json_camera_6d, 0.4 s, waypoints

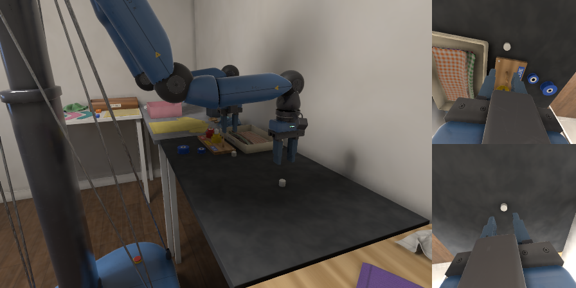R 210 44 757, 2 95 32, 94 -12 31, 38. L 57 -62 1043, 2 94 33, -94 12 -32, 37. Base. Camera 1151, -1 -95 -32
{"right": {"position": [0.210, 0.044, 0.757], "rotation": [-0.332, -0.301, 0.894, 0.943, -0.123, 0.309], "gripper": 0.038}, "left": {"position": [0.057, -0.062, 1.043], "rotation": [0.339, 0.303, -0.890, -0.941, 0.125, -0.316], "gripper": 0.037}, "base": [0.000, 0.000, 0.000]}

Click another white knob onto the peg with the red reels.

{"right": {"position": [0.209, 0.044, 0.757], "rotation": [-0.332, -0.301, 0.894, 0.943, -0.123, 0.309], "gripper": 0.038}, "left": {"position": [0.072, -0.038, 1.016], "rotation": [0.338, 0.299, -0.892, -0.941, 0.125, -0.315], "gripper": 0.037}, "base": [0.000, 0.000, 0.000]}
